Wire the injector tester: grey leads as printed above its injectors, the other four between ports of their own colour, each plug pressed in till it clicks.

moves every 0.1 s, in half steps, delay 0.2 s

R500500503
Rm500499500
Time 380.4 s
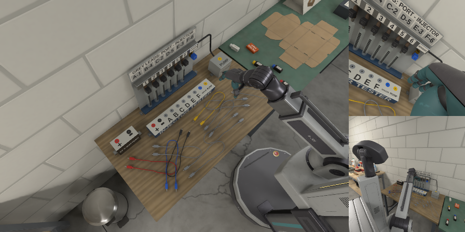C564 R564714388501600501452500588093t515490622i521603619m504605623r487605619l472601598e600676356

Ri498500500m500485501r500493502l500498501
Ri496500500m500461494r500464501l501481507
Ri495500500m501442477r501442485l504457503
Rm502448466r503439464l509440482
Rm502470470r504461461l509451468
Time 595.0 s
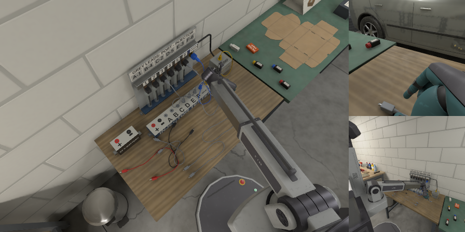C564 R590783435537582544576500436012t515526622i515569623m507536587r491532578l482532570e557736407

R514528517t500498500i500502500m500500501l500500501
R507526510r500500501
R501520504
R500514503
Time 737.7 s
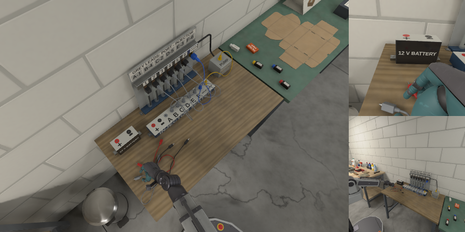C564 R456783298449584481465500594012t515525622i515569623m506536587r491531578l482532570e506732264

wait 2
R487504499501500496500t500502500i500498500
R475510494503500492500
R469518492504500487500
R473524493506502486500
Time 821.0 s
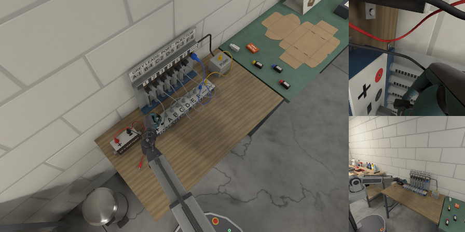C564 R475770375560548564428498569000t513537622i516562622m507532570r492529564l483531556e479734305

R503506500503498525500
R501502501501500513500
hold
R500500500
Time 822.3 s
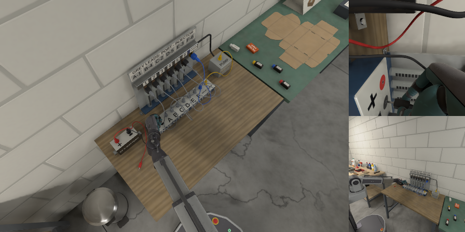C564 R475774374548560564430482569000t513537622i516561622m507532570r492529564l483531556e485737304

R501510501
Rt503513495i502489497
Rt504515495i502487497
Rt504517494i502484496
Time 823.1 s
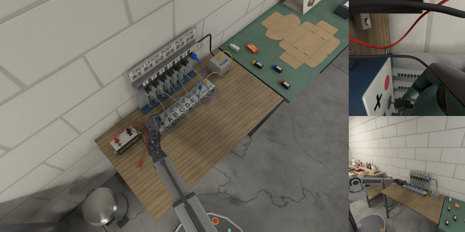C564 R475776374548560564430482569000t512538622i516562622m507532570r492529564l483531556e485738304

R503512500t508535479
R503516500503500500500i507463483m500500499
R504520501
R507520501
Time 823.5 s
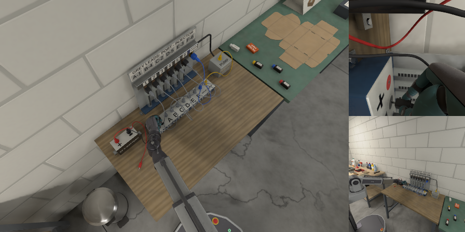C564 R476777374547559565430481569000t512540621i516562622m507532571r492529564l483531557e485739304

R507522501
R506522503
R506518503
hold
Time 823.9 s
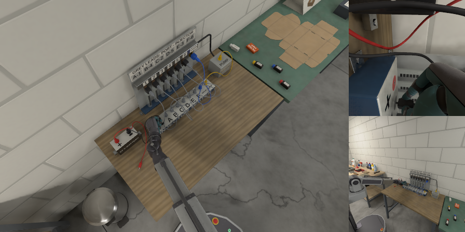C564 R475779374547559566430480568000t507542620i516563622m507533570r492529564l483531557e485742303

hold
hold
R503502503t513531482
R499498501t511521489i504471489m500500503r499500502l501500503
R494496500t509501499i501491498m500501510r499501506l501499507
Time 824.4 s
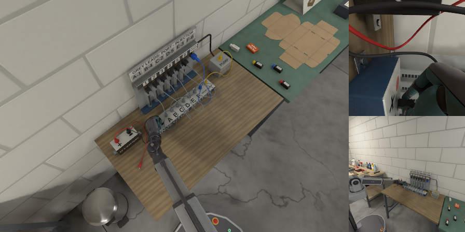C564 R475780374547559566430480568000t507542620i517563622m507533570r492529564l483531557e485743303

R492496497t507486502i498505501m500503514r499500509l499501509
R486496492t507484502i498507501m500503513r499502510l499502511
R482494482t506486501i498508501m500503508l499502508
R483486469t502493500i499504500m500502504r500501503l500500504
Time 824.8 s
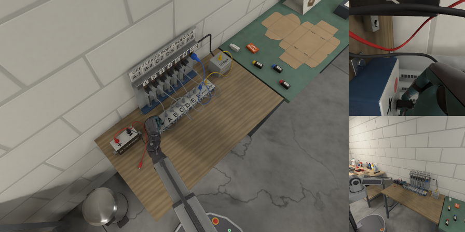C564 R475779374547559565430480569000t511537621i517563622m507533578r492529571l483531562e484742304

R489478455497500500500t500499500r500501501l500500502
R500474435487496504500l500500502
R513474417477490508500
R524476402470488513500
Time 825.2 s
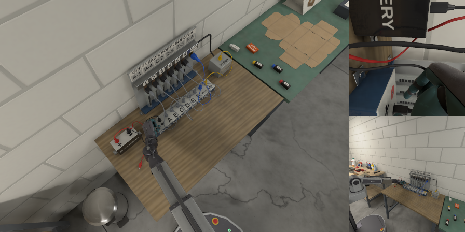C564 R471777367547559565430481569013t516525622i515569623m507537586r491531578l482532569e481739297

R530480397463486517500
R530484400459484518500
R525486407456482518500
R520490412453480521500
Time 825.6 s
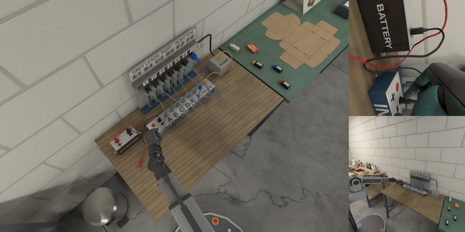C564 R475772347537575555426488566012t515526622i515569623m507537586r491532578l481532570e492727283

R511492418449478523500
R503496429448478524500
R494498443448476524500
R482502459448476524500
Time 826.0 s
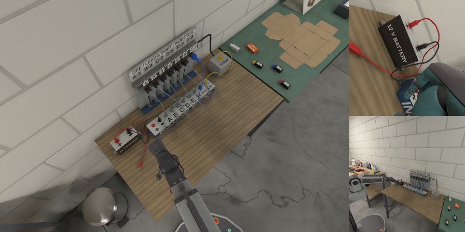C564 R479770327520593531418498558012t515526622i515569623m507537586r491532578l481532570e505716277

R472504475446478523500
R460508492446478523500
R449514506446478523500
R439522521448478524500
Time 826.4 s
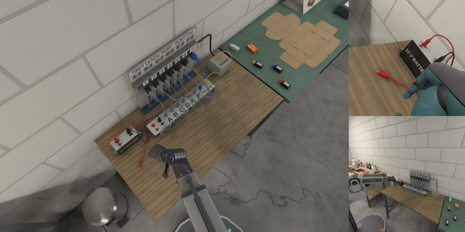C564 R475771315501600497410503544012t515526622i515569623m507537586r491532578l481532570e510714286

R432526534450480521500
R436530538462486516500
R445534535475490511500
R462532527487496507500
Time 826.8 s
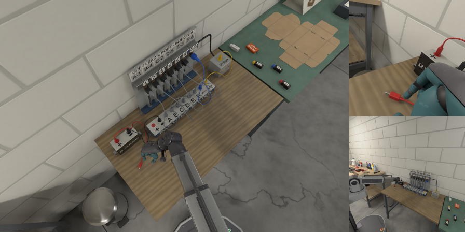C564 R462775317490591461404502529012t515526622i515569623m507537586r491532578l481532570e504723310

R479528518494498503500
R493520507
hold
hold
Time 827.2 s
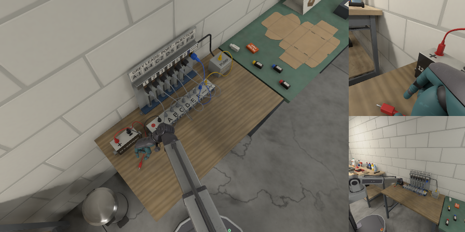C564 R453781322487585449403500524012t515526622i515569623m507537586r491532578l481532570e497732322

hold
R497504489t499502500
R493512476500502500500t500504499i501498500
R493522470t501515495i502486497m500499498r500499497l501500498
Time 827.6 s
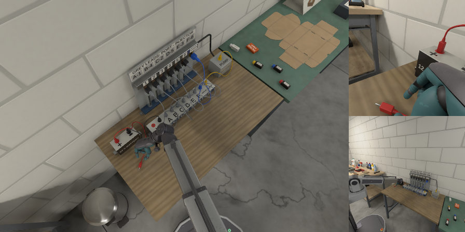C564 R453782322487585449403500524012t515526622i515569623m507537586r491532578l481532570e496733322

R494528472t500501500i500499500m499500500r500500499l501501500
R497530480t500505499i500496500m500499500l501500500
R497528492t501513496i502488497m500498497r500499496l501500498
R499522499t500495501i500504500m500500501r500500501l500500501
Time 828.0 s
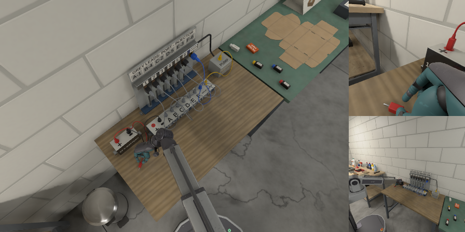C564 R452786316487585449403500525000t516535620i516561621m506536585r491531577l482532569e495737317

R500516500i499508501r500500501
Rt498488503i498510501
Ri499504501
Rt499496501i500501500
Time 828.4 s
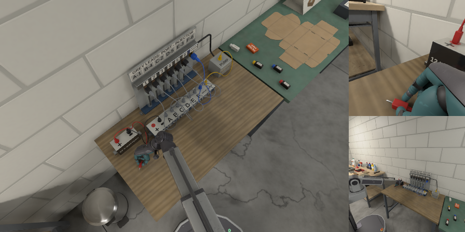C564 R451791315487585449403500525003t516532621i516565622m506536586r491531578l482532569e495740316

R501502501i500499500
Rt499500501
Rt499503501i500497500
hold
Rt499504500i500497500
Rt499505500i501496500
